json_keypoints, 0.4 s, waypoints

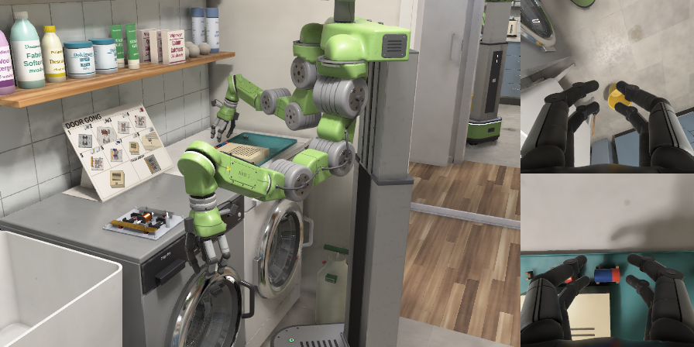R 384 -719 920, 28 -19 -94, -54 -84 0, 58, tips 18 -37 146, 18 37 147, -18 37 147, -18 -36 147. L 450 512 950, -5 6 -100, -55 83 8, 24, tips 18 20 147, 18 -20 147, -18 -20 146, -18 20 146. Base. Camera 443 1611 1573, -10 -94 -34, -99 10 0
{"right": {"points": [349.7, -695.8, 1032.6, 404.9, -686.0, 919.7, 362.6, -751.1, 920.0], "thumb": [18.4, -36.6, 146.3], "index": [18.4, 37.0, 146.6], "middle": [-18.4, 37.0, 146.8], "ring": [-18.4, -36.4, 146.7]}, "left": {"points": [455.7, 504.6, 1069.6, 438.0, 530.6, 951.7, 462.2, 494.1, 948.3], "thumb": [18.4, 19.9, 146.5], "index": [18.4, -20.0, 146.5], "middle": [-18.4, -19.8, 146.4], "ring": [-18.4, 19.8, 146.4]}, "base": [0.0, 0.0, 0.000]}

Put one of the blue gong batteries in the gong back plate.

{"right": {"points": [349.1, -696.0, 1006.8, 405.0, -684.8, 894.2, 362.9, -750.5, 893.8], "thumb": [18.4, -36.8, 146.3], "index": [18.4, 37.3, 146.6], "middle": [-18.4, 37.3, 146.9], "ring": [-18.4, -36.7, 146.8]}, "left": {"points": [455.7, 504.3, 1069.7, 438.2, 530.0, 951.8, 462.1, 494.1, 948.4], "thumb": [18.4, 19.7, 146.5], "index": [18.4, -19.6, 146.6], "middle": [-18.4, -19.6, 146.6], "ring": [-18.4, 19.6, 146.6]}, "base": [0.0, 0.1, 0.000]}
